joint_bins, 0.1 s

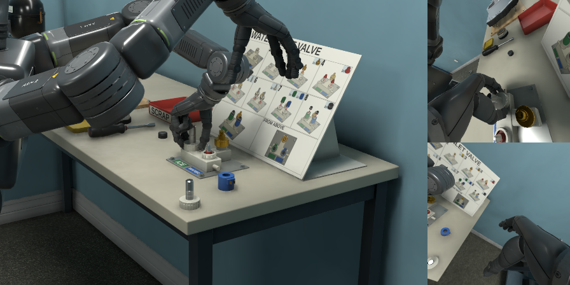R joints 125 48 -81 89 -85 84 -158, 541 -221 282, 0 0 -100, 92 38 0, 96, tips 15 -12 123, 21 106 124, 4 106 125, -13 107 122, -28 104 102. L joints 114 13 -110 78 119 -113 -163, 465 115 46, -1 0 -100, 71 -70 -1, 34, tips 15 -22 124, 24 -71 126, 6 -71 126, -10 -43 56, -22 -41 51. Torso joints 197. Camera 261 -1452 564, 15 94 -31, 99 -16 1

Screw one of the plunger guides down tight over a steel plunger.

128 128 128 128 128 128 128 255 128 128 128 128 128 128 128 128 128 128 128 128 128 128 128 128 129 128 123 136 129 141 92 128 130 128 128 126 128 128 127 128 128 128 128 128 128 128 128
